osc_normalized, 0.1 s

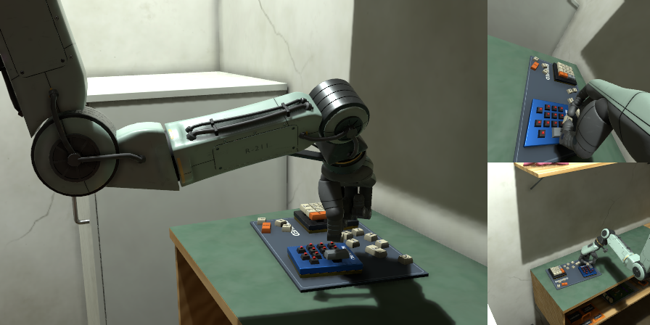R 575 0 58, 1 -1 -100, 72 69 0, 3, tips 22 40 128, 24 70 130, 8 53 78, -14 50 69. Camera 62 -713 394, 42 88 -23, 90 -44 -2

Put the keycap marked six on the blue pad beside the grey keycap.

[-0.025, 0.019, -0.011, -0.001, -0.001, 0.186, 1.00, 0.000, 0.000, 0.000, 0.000, 0.000, 0.000, 0.000, 0.000, 0.000, 0.000, 0.000, 0.000]
